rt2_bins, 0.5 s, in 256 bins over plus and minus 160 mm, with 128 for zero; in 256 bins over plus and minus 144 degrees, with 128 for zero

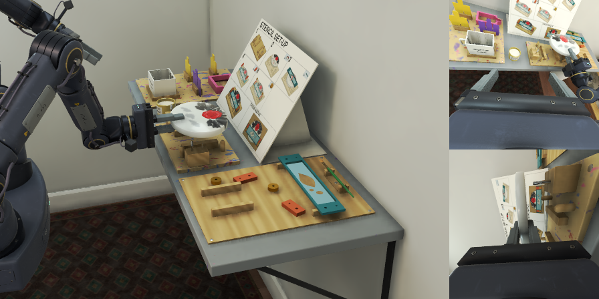R 529 181 96, 100 8 0, -1 0 -100, 17. L 326 472 188, 78 -23 -58, -10 -96 24, 110. Base. Camera 343 -1382 838, 17 87 -47, 98 -20 -1

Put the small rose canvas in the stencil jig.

0 126 158 97 128 128 128 255 128 128 128 128 128 128 0 128 128 128
